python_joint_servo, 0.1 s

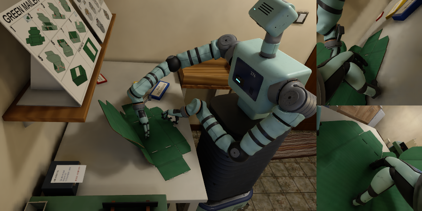R joints 63 34 -58 60 124 -74 -52, 547 -96 12, 1 3 -100, -9 100 3, 81, tips 13 -12 102, 18 90 104, 4 91 105. L joints 36 5 -63 98 13 -83 76, 396 -131 5, 22 -11 -97, -85 46 -24, 28, tips 13 -11 91, 13 -68 92, 5 -37 63. Torso joints 237. Base. Camera 776 649 824, -29 -72 -64, -95 31 8
right.servo_j([1.101, 0.591, -1.013, 1.042, 2.160, -1.292, -0.912])
right.gripper.move(0.081)
right.move_thumb(0.013, -0.012, 0.102)
right.move_index(0.018, 0.090, 0.104)
right.move_middle(0.004, 0.091, 0.105)
left.servo_j([0.634, 0.088, -1.098, 1.710, 0.220, -1.440, 1.321])
left.gripper.move(0.028)
left.move_thumb(0.013, -0.011, 0.091)
left.move_index(0.013, -0.068, 0.092)
left.move_middle(0.005, -0.037, 0.063)
torso.move(0.237)
base.move(0.000, 0.000, 0.000)

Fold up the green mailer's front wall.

right.servo_j([1.106, 0.565, -1.031, 1.001, 2.141, -1.291, -0.915])
right.gripper.move(0.075)
right.move_thumb(0.012, -0.008, 0.103)
right.move_index(0.018, 0.089, 0.104)
right.move_middle(0.001, 0.089, 0.107)
left.servo_j([0.647, 0.093, -1.088, 1.695, 0.228, -1.421, 1.312])
left.move_middle(0.005, -0.036, 0.062)
torso.move(0.236)
